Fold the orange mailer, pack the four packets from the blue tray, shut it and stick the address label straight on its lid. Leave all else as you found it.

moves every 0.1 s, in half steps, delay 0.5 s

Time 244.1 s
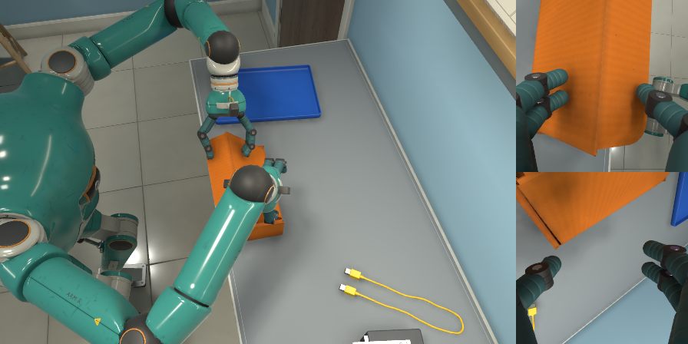C557 R521715375516587546506453588080t500450646i512547647m488548647e468688293 L492714403503585447403490478067t500543646i512459647m488459646e458687497

R527550525490480513500
R519550524491484511500 Lt500497500
R502554532495490507500
R485556538497496504500 Lm500502501
R473552540e501526496
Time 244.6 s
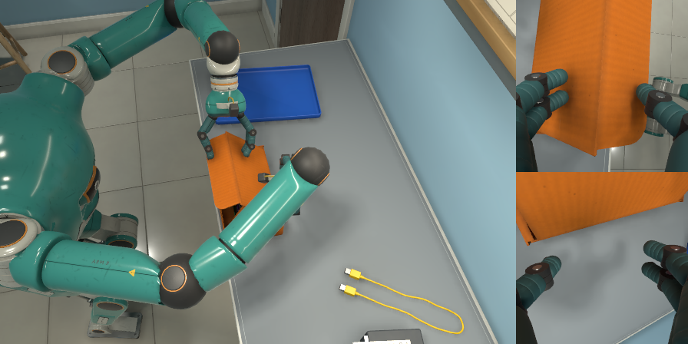C557 R529726383488592536491463592080t500451646i512548647m488548647e477689320 L492714403503585447403490478067t500543646i512459647m488459646e458687497

R470540534
R482522518
Lm500502500
hold
hold
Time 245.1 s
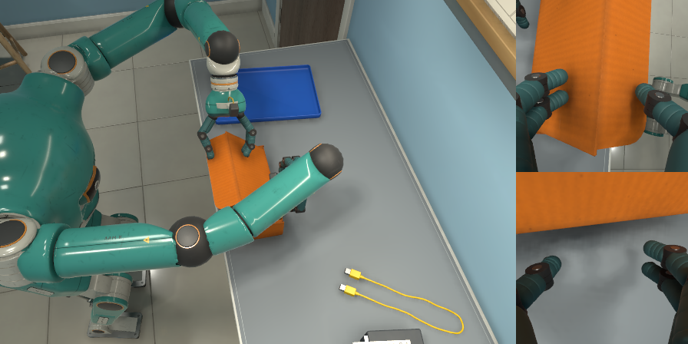C557 R528740393478593530485466593080t500451646i512548647m488548647e478695334 L492714403503585447403490478066t500542646i512459647m488458647e458687497

R494500497 L500512500504500487500
R487500496500502500500 L500522500509502475500
L504528501509502475500t500499499m500502499
L513530504506502483500
L517536506503500492500
L513540504502500498500m500499500e499510504
